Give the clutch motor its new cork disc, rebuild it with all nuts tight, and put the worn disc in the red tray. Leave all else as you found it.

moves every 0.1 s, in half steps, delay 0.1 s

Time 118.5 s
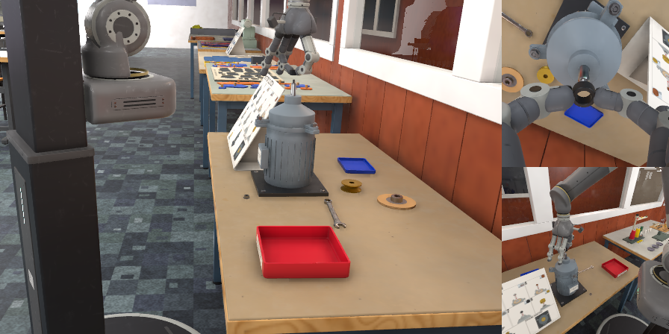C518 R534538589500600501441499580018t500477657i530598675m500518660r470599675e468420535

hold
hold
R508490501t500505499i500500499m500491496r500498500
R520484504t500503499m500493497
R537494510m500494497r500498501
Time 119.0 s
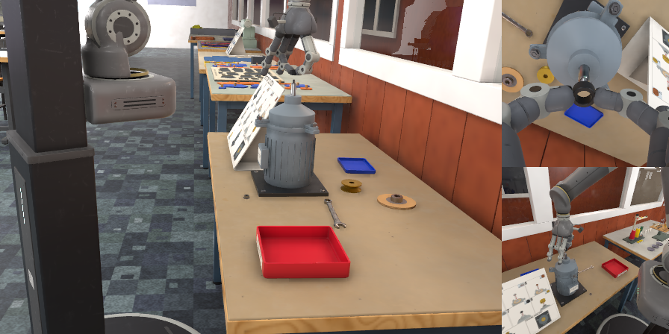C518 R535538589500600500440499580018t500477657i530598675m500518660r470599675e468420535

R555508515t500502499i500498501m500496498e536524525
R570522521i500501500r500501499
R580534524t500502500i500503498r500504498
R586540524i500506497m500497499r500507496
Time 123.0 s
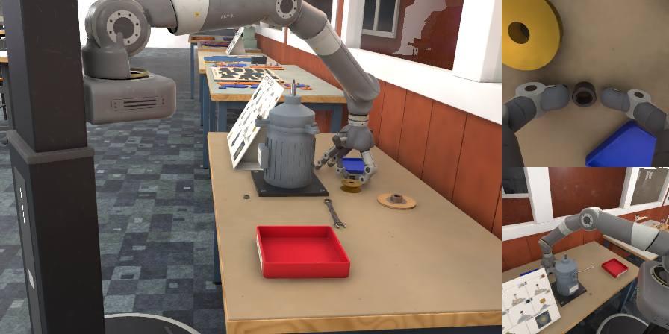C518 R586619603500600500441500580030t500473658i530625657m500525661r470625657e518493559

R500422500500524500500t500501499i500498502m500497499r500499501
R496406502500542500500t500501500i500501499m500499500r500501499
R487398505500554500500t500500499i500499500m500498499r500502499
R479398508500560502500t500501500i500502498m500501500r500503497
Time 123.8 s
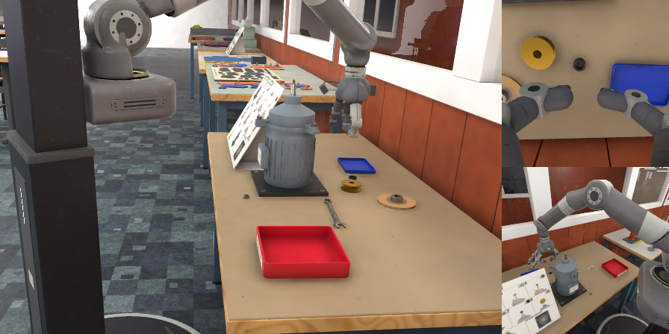C518 R579582606500600500502500600024t500475658i530622660m500522660r470624657e506463561

R439436524500560500500
R435440526500562502500
R433444530500562502500i500504496
R431446530498560502500
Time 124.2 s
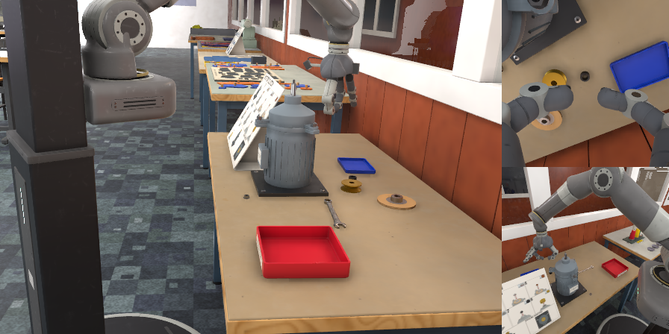C518 R566567611501600500548499588024t500476658i530622659m500523660r470625657e493450564

R427446527498560502500e432460520
R427444529500562502500
R425442531500560500500
R425444531500558500500
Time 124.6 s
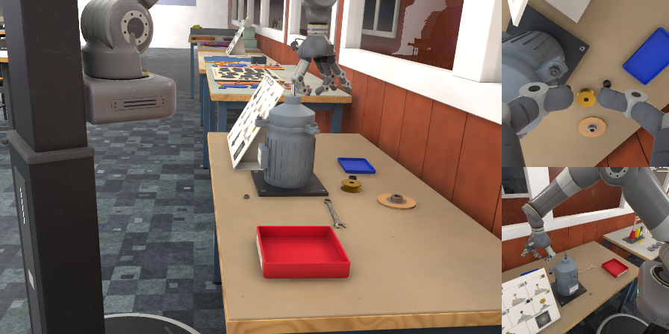C518 R550555618500600500583500555024t500476658i530622659m500523660r470625657e478440567

R431454530500550502500
R439470524498538502500
R454492518498528502500
R471504513500520500500
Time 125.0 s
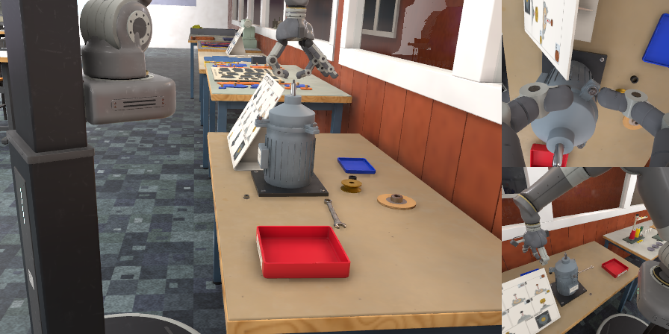C518 R536545623500600500597499523024t500476658i530622659m500523660r470625657e465433568

R485508507
R494504503
hold
hold
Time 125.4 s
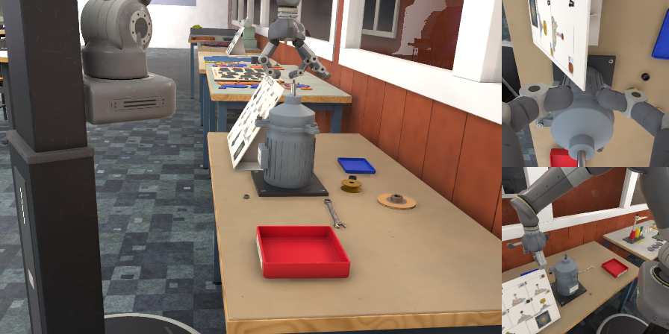C518 R530545626501600500599499511024t500476658i530622659m500523660r470625657e462433568

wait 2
R502500498
R502500496
R502500498
hold
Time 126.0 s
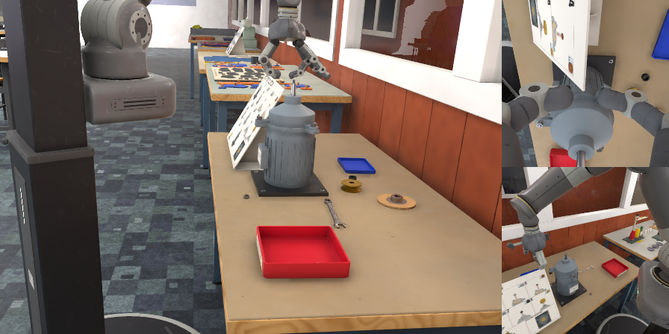C518 R530545626500600500599500511024t500476658i530622659m500523660r470625657e462433568

hold
hold
R500516500
R498534500
R498536500
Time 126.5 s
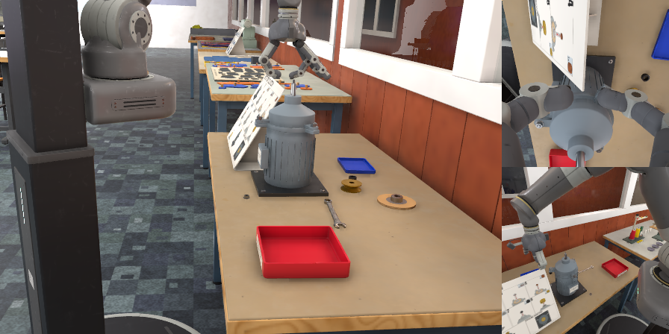C518 R530547626500600500599500511024t500476658i530622659m500523660r470625657e463433569

R498528500
R498522500
R498518500
hold
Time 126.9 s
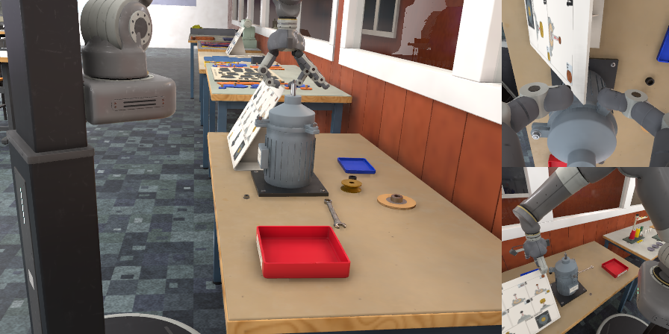C518 R530554626500600500599500511024t500476658i530622659m500523660r470625657e464435571

R500502500500500500500
hold
Rt500505500i500503497m500495500
hold
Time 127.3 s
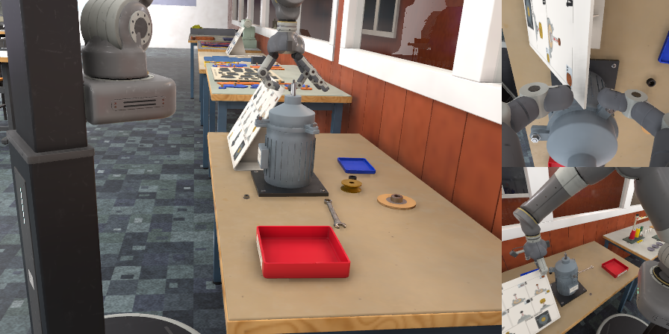C518 R530555626500600500599500511024t500476658i530622659m500523660r470625657e464436571

Rm500495500
Rt500503500m500495500
Rt500503500m500495500
Rt500503500m500495500
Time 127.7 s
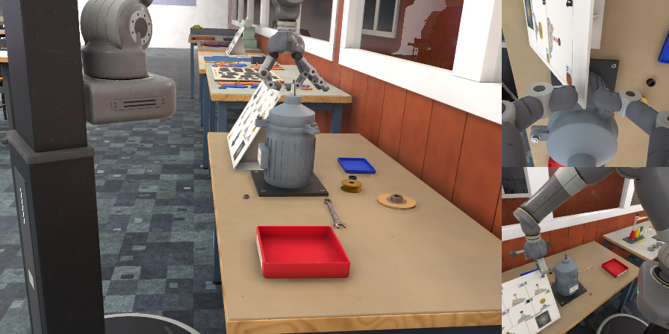C518 R530555626500600500599500511013t500480658i530621660m500516660r470625657e464436571

Rt500504500m500495500
Rt500504500m500495500
Rt500504500m500495500
Rt500504500m500495500
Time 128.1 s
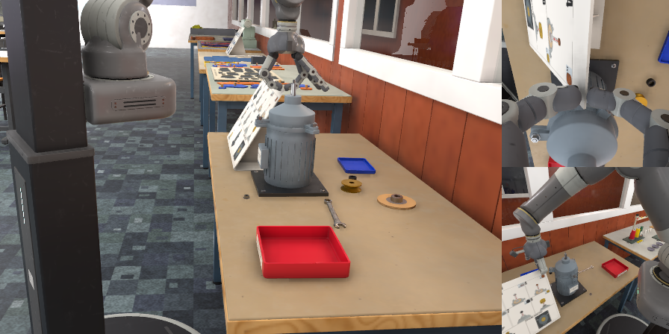C518 R530555626500600500599500511003t500484658i530621660m500511660r470625657e464436571

Rt500505500m500499500
Rt500500499m500499499
Rt500501498i500502498m500496497r500498502
Rt500502497i500499500m500493496r500494505
Rt500502498i500497502m500494497r500493506
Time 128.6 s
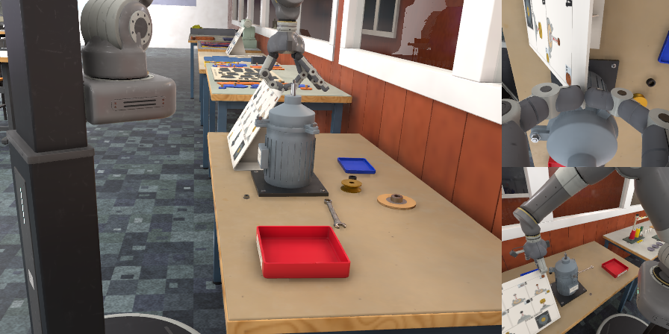C518 R530555626500600500599500511000t500486658i530621660m500509660r470625657e464436571

Ri500498502r500493506
Rt500503499i500499500m500496499r500493506
hold
R500500502i500501499r500498501
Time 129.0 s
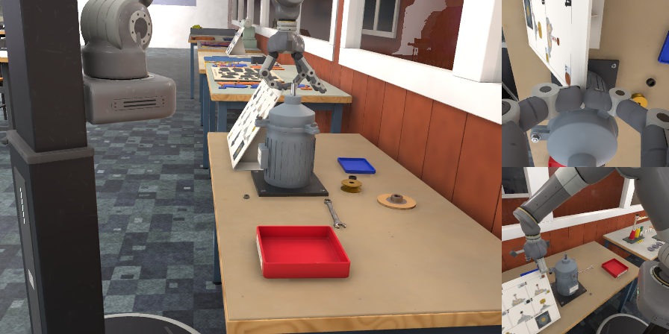C518 R530555626500600500599500511000t500486658i530614666m500507659r470617664e464436571

R499500506
R499502510
R499502514r500497502
R498502518m500496498r500495504
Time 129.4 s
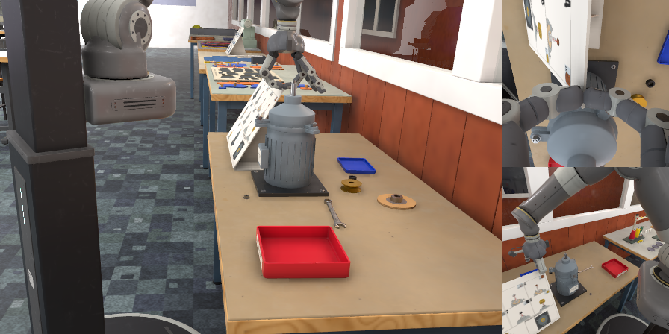C518 R530554627500600500599500511000t500486658i530611668m500507660r470614665e464436572

R496502520r500494504
R496502518r500497502
R496502518r500500499
R498502518r500499500
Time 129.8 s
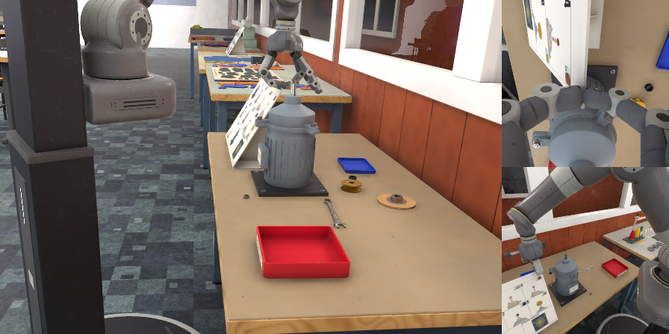C518 R529554631500600500599500511000t500486658i530611668m500507660r470609669e464438574

R499502514
R499502510
R499502506
hold
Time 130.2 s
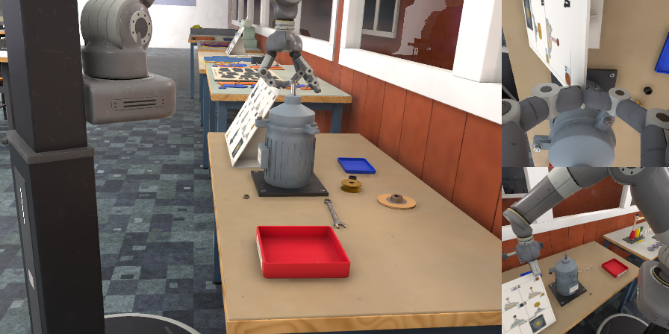C518 R529554634500600500599500511000t500486658i530611668m500507660r470608669e464439575

R500502502
hold
R502502500
Rt500502499i500502498m500498499
Rt500501500i500501500m500499500
Rt500498500m500502500
Rt500497500i500502499m500503500
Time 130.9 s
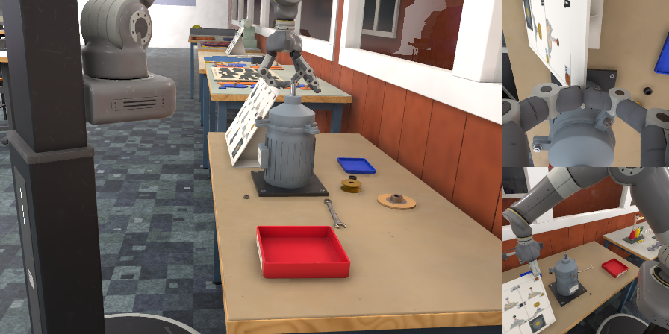C518 R529554634500600500599500511000t500486658i530610669m500507660r470608669e465439575

Rt500495500i500503498m500507500r500502499
Rt500488500i500508494m500514500r500509494
Rt500491500i500509492r500512492
Rt500494500i500507494r500512491
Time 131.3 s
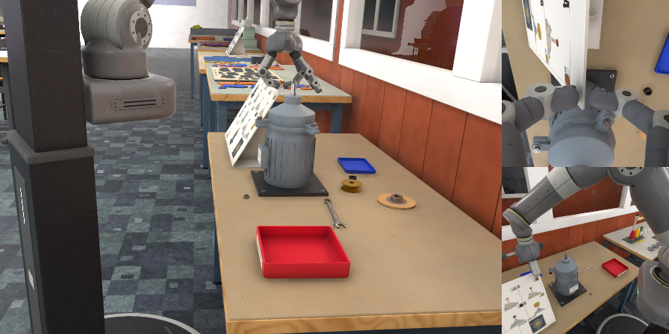C518 R529555634500600500599500511014t500479658i530615665m500516660r470613666e465439575

Rr500508493
Ri500504497r500505496
Ri500505496
Ri500505496
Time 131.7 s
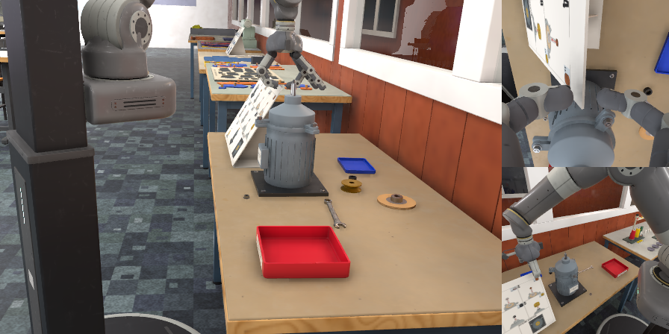C518 R529555634500600500599500511024t500475658i530618663m500522660r470624658e465439575

Ri500505496
Ri500504496
hold
Ri500504497
Ri500503497
Ri500504496
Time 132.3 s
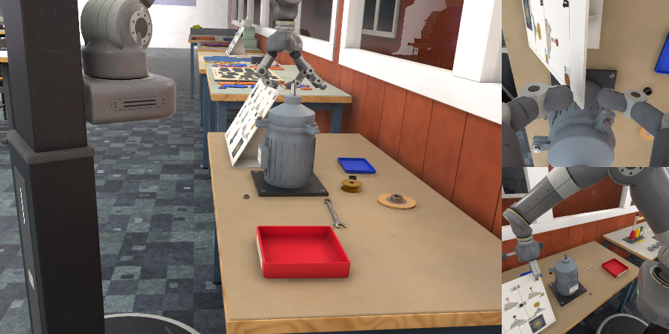C518 R529555634500600500599500511024t500475658i530621660m500522660r470624657e465439575

Ri500502498
R498500500i500501499
hold
hold
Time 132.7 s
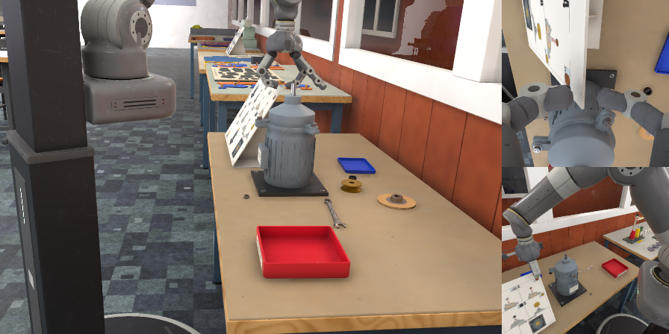C518 R529555634500600500599500511024t500475658i530625657m500522660r470624657e465439575

hold
R500480500500502502500r500500499
R502462496500504502500
R509466485500508500500r500501499
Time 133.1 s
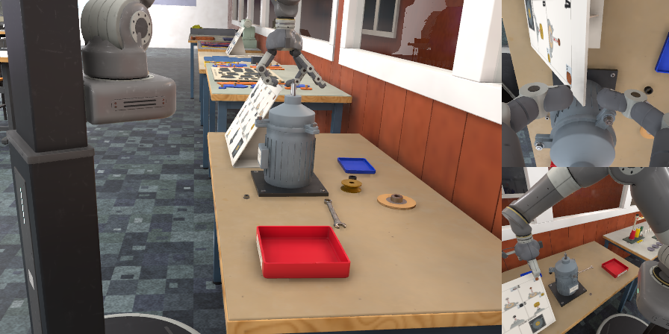C518 R529552634500600500599500510024t500475658i530625657m500522660r470624658e464439575

R517484473500516500500
R526504456500526500500
R536520439500536500500
R543532428500542500500
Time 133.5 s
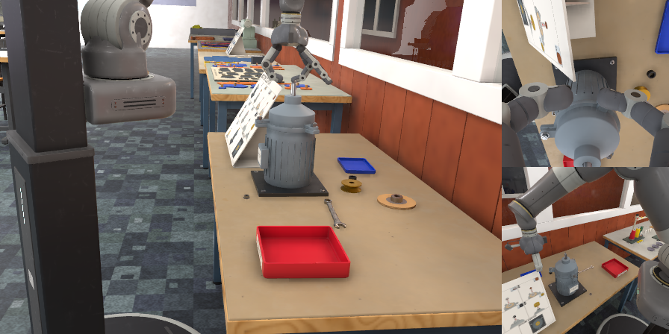C518 R534550626500600500600500494024t500475658i530625657m500522660r470625656e464436572

R543538428500544500500
R536536437500538500500
R524528454500526500500
R514516475500512500500
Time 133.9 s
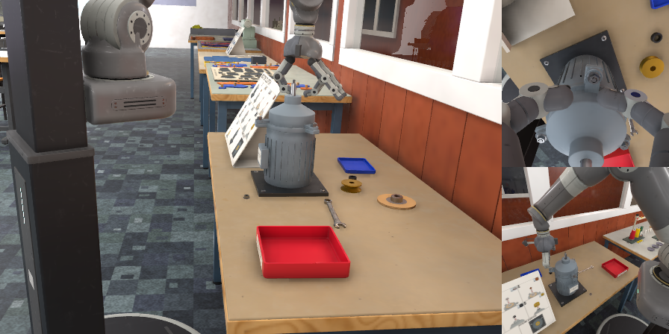C518 R542557613499600500594501467024t500475658i530625657m500522660r470625657e468437570

R505504492498504500500
hold
hold
R500520500
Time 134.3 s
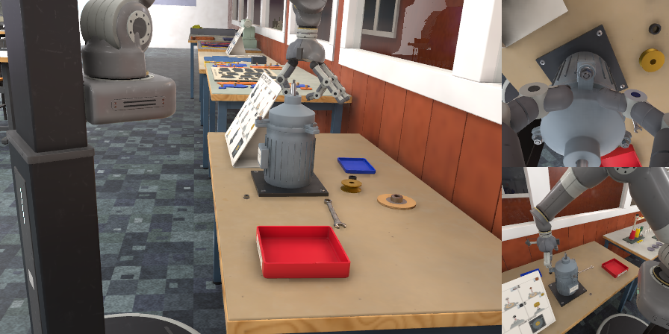C518 R543559610499600500592500461024t500475658i530625657m500522660r470625657e470438571

R502538500502500498500
R502540500
R500530500
R500524500
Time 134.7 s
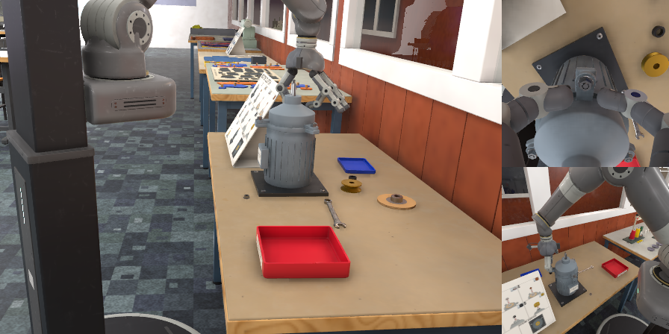C518 R544566610500600500592500461024t500475658i530625657m500522660r470625657e471440572

R500518500
R500510500
hold
hold
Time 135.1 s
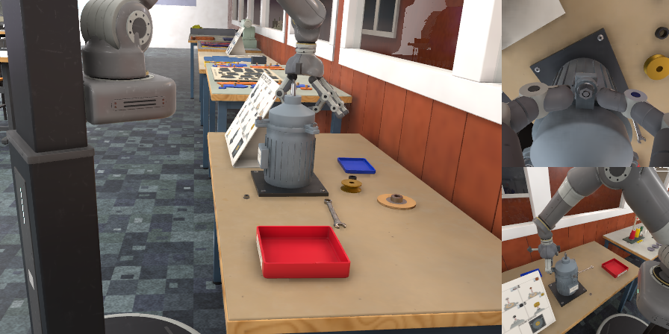C518 R544569610500600500592500461024t500475658i530625657m500522660r470625657e473442573

Rt500504500m500496500
Rt500505500m500495500
hold
Rt500504500m500495500
Rt500503500m500495500
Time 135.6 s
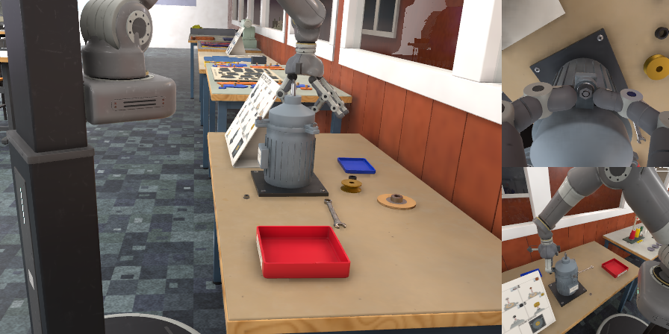C518 R544569610500600500592500461016t500479658i530625657m500518660r470625657e473442573

Rt500503500m500495500
Rt500504500m500495500
Rt500504500m500501500
Rt500504500m500501500
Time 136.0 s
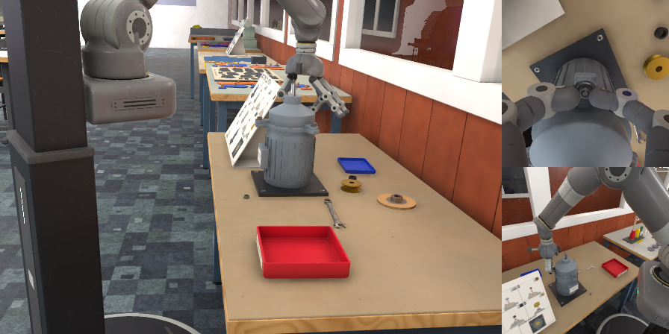C518 R544569610500600500592500461008t500483658i530625657m500514660r470625657e473442573

Rt500504500
Rt500501500
Rt500501498i500499501m500496498r500498501
Rt500501498i500494505m500494497r500494505
Ri500493506r500493506
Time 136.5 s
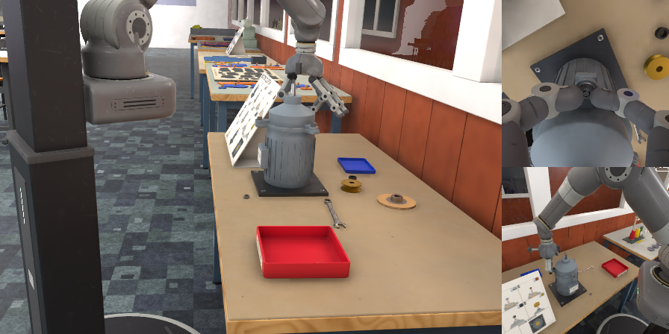C518 R544569610500600500592500461007t500485658i530625657m500515660r470625657e472441573

Rt500502499i500492506m500494498r500494505
Rt500503498i500492506m500494497r500492506
Rt500504498i500492506m500493497r500492506
R500500500500494500500i500492505m500492496r500492505
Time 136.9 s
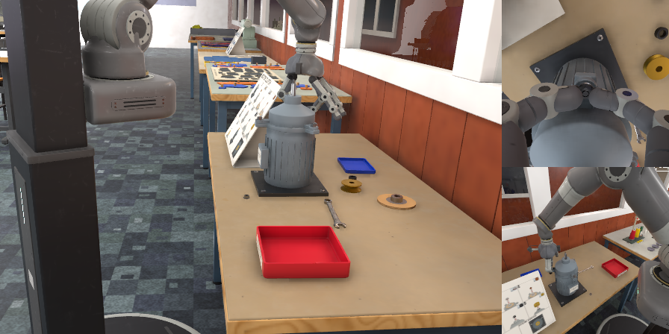C518 R544569610500600500592500461006t500485658i530616664m500514660r470617663e473442573

R500500500500466500500t500505497i500492505r500492505
R500500500500436500500i500492505m500491496r500492505e511494487
R500500500500424500500i500492505r500492505
R500500500500434500500t500504498i500495503m500493497r500495503
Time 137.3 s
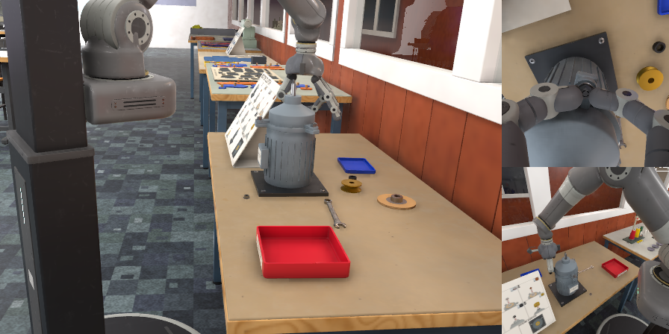C518 R544569610500600500599500486006t500485658i530607670m500514660r470607670e474441572

R500500500500498500500t500501499i500501499m500498499r500501499
R500500500500566500500t500499500i500505497m500501500r500505497
R498500500500598500500
R498500498500606500500t500501499i500520486m500499499r500520486
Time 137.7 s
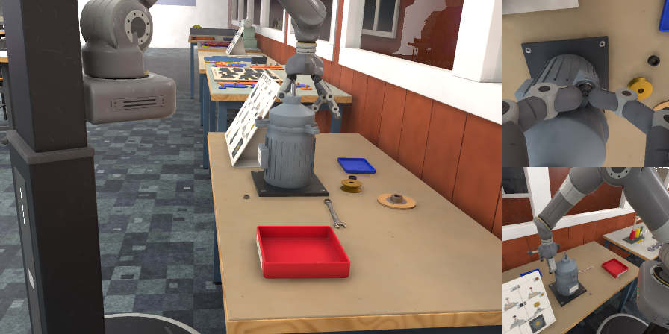C518 R544569610500600500599500489006t500484658i530604671m500514660r470605671e474441572

R500500498500608500500t500503499i500516489m500494498r500515489
R500500500500592500500t500504498i500507495m500494497r500506496
R500502500500516500500t500505498i500494504m500493497r500494504
R500500500500434500500i500492506m500493497r500492506
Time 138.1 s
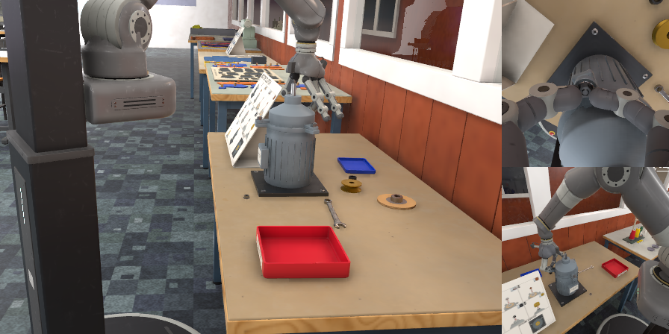C518 R544569610500600500568500427007t500484658i530620661m500514660r470620661e469443578

R500500500500398500500t500505497i500492506m500492496r500492506
R500500502500392500500i500492505m500491496r500492505
R500500502500394500500i500492505r500492505
R500500502500410500500t500504498i500495503m500493497r500495503
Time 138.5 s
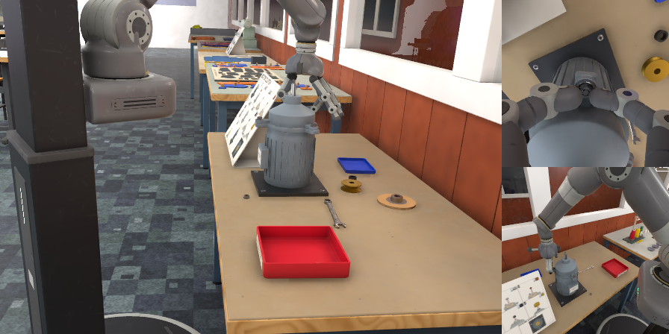C518 R544569610500600500597500475007t500484658i530610668m500514660r470610668e473441572

R500500502500484500500t500502499i500502499m500498499r500502499
R498500502502564500500t500499500i500505497m500501500r500505497
R498500500500600500500i500505497m500502500r500505497e471512531
R498502498500606500500t500501499i500516488m500498499r500516488
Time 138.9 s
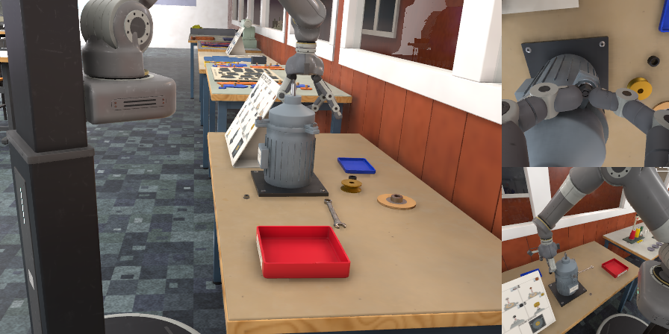C518 R544569610500600501599500489007t500485658i530608669m500514660r470608669e474440571

R500502498500606500500t500503498i500512491m500494497r500512491
R500500498500592500500i500504497m500493497r500504497
R500500500500516500500t500504498i500495504r500495504
R502500500500434500500i500492506m500493497r500492506
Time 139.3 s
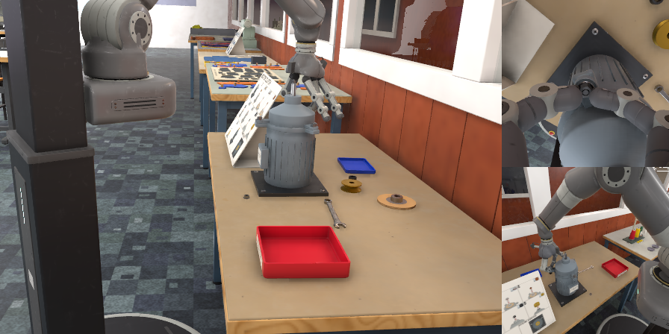C518 R543569610500600500563500422007t500484658i530621660m500514660r470621660e468444578

R502500500500400500500t500504498i500492506r500492506
R502500500500394500500t500505497i500492505m500492496r500492505
R500500502500394500500i500492505m500491496r500492505
R500500502500410500500t500504498i500495503m500493497r500495503
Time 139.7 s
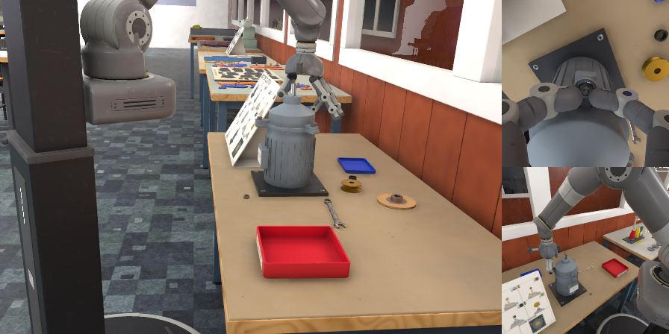C518 R544569610500600500597500475007t500485658i530611667m500514660r470611667e473441572

R500500502500484500500t500501499i500502499m500498499r500502499
R500500500500562500500t500499500i500505497m500501500r500505497
R498500502502598500500
R500500500502606500500t500501500i500515488m500499500r500515488e471512535
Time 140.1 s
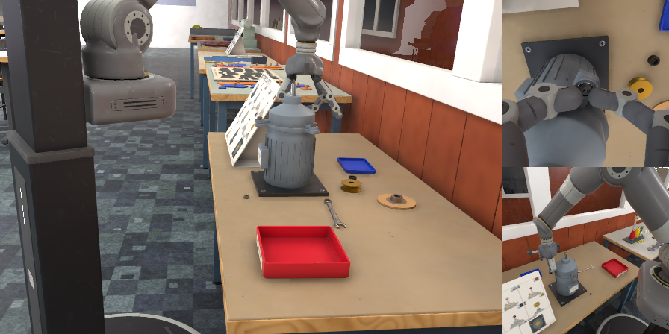C518 R544569610500600500600500499006t500485658i530608669m500514660r470608669e474441571

R500500496500608500500t500503499i500511492m500494498r500511492
R500500500500592500500i500503498m500494497r500503498
R500502500500516500500t500504498i500493505m500493497r500493505
R500500500500434500500t500504498i500493506r500493506
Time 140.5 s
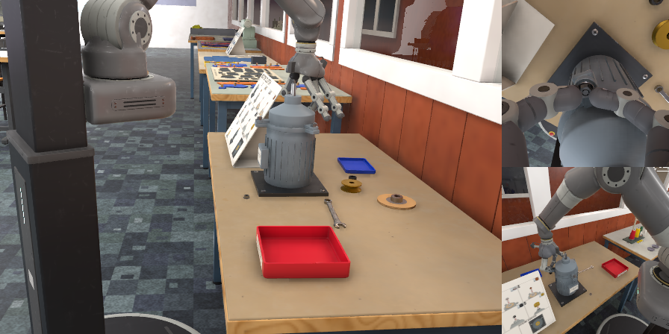C518 R544569610500600501563500422007t500484658i530621660m500514660r470621660e468444578

R500500500500398500500t500505497i500492506m500492496r500492506
R500500500500394500500i500492505m500491496r500492505
R500500502500394500500i500495503r500495503
R500500502500410500500t500504498m500493497
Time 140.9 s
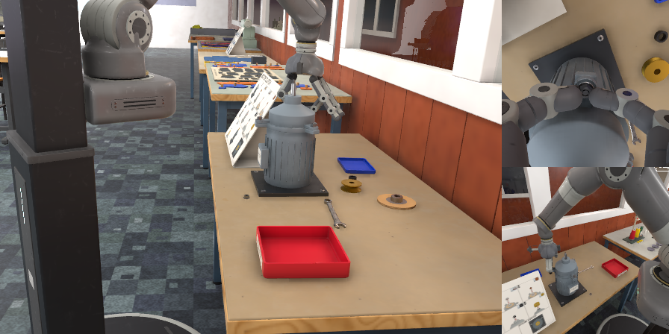C518 R544569610500600500594500466007t500484658i530613667m500514660r470613667e473441572

R498500502500484500500t500501499i500507496m500498499r500507496
R498500502500564500500t500499500i500508495m500501500r500508495
R498500500500598500500
R500502498500606500500t500501500i500516487m500498499r500516487
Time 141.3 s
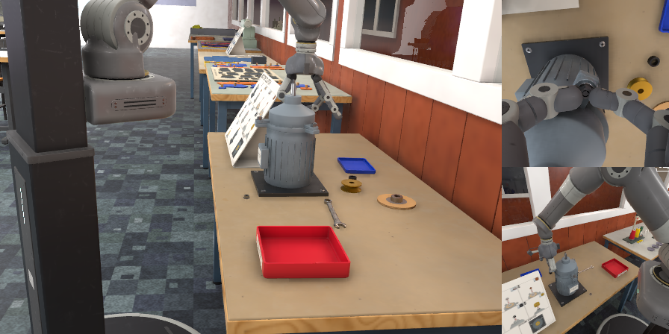C518 R544569610500600500599500489007t500485658i530609670m500514660r470609670e474441571

R500502496500608500500t500503498i500512490m500494497r500512490
R500500500500594500500i500507495m500494497r500507495
R500500500500516500500t500504498i500496503m500494497r500496503
R500500500500434500500i500492506m500493497r500492506
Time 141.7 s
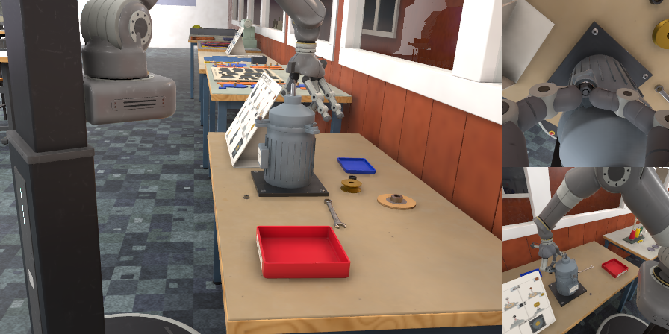C518 R544569610500600500563500422007t500484658i530622660m500514660r470622660e469443578

R502500500500398500500t500504498
R500500500500392500500t500505498i500497502m500492497r500497502
R500500502500394500500t500505497i500501500m500491496r500501500
R500500502500412500500t500504498i500502499m500493497r500502499
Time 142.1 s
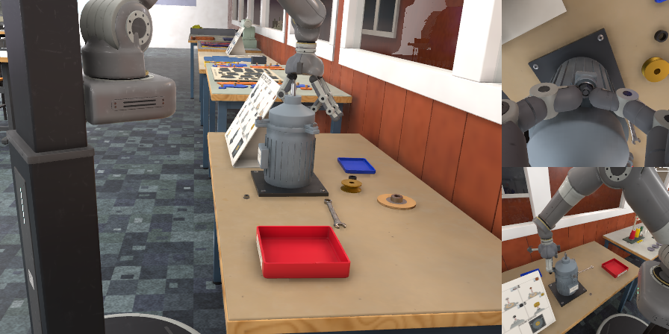C518 R544569610500600500597500476007t500485658i530609670m500514660r470609670e474441572

R500500502500486500500t500501499i500501499m500498499r500501499e500500500
R498500502502562500500t500499500m500501500
R498500500500598500500
R500502498500606500500t500501500i500514489m500498499r500514489
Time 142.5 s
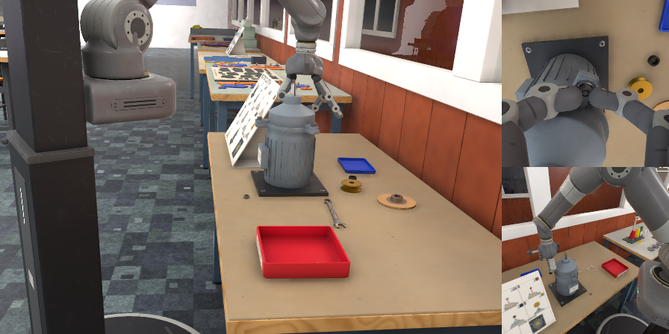C518 R544569610500600500600500499006t500485658i530610669m500514660r470610669e474440571

R500502498500608500500t500503499i500512490m500494498r500512490
R500500498500594500500i500505496m500494497r500505496
R500500500500516500500t500504498i500496503r500496502
R502500500500434500500i500493505m500494497r500493505
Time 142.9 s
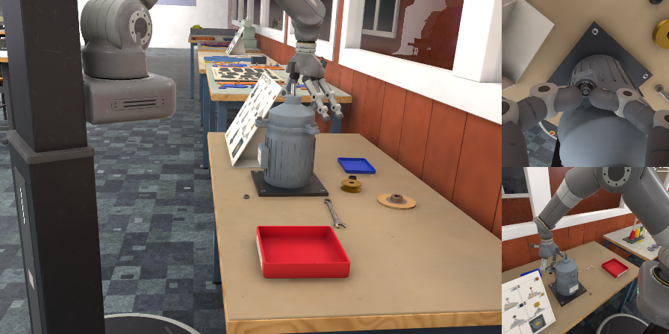C518 R543569610500600500568500427007t500484658i530619662m500514660r470619662e469443578

R502500500500398500500t500504498i500492506m500493497r500492506
R502500500500392498500t500505497i500492505r500493505
R500500502500394500500i500492505m500492496r500492505
R500500502500410500500t500504498i500495503m500493497r500495503
